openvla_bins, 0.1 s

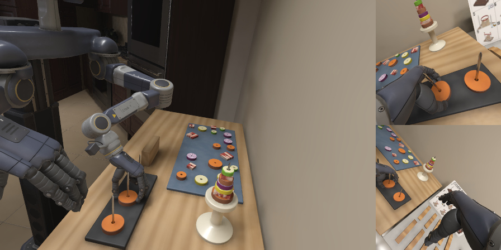R -231 107 345, -13 90 42, 98 4 21, 96, tips 15 -12 123, 21 106 124, 4 106 125, -13 107 122, -28 104 102. L -184 221 693, -12 98 18, -99 -11 -6, 51, tips 15 -12 125, 24 -78 125, 6 -78 125, -10 -43 56, -22 -42 51. Base. Camera 542, 12 -90 -42

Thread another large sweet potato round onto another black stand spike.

128 128 128 128 128 128 255 128 128 128 128 128 128 128 128 128 128 128 128 128 128 128 128 128 128 128 128 128 142 128 129 128 128 127 128 128 127 128 128 128 128 128 128 128 128 128 128
